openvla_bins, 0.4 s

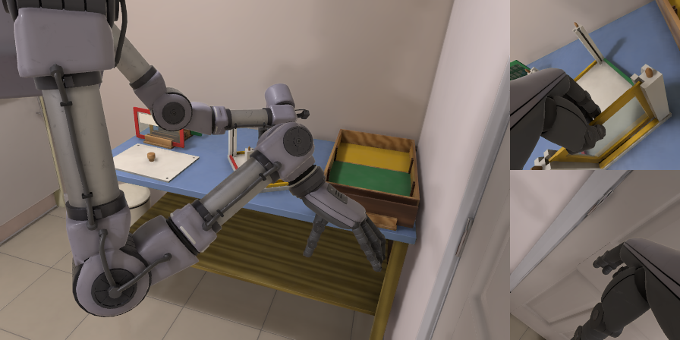R 154 149 696, 3 96 29, 97 4 -24, 96, tips 15 -12 123, 26 105 124, 5 106 125, -16 106 122, -40 102 103. L 68 -60 1269, -1 92 40, 13 40 -91, 0, tips 16 -41 123, 21 -56 125, 5 -55 125, -11 -53 122, -29 -51 110. Base. Camera 673, 4 -89 -46

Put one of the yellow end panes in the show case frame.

128 128 128 128 128 128 255 128 128 128 128 128 128 128 128 128 128 128 128 128 128 128 128 130 129 128 128 128 9 128 133 129 129 123 129 128 124 129 128 125 128 128 125 128 128 128 128
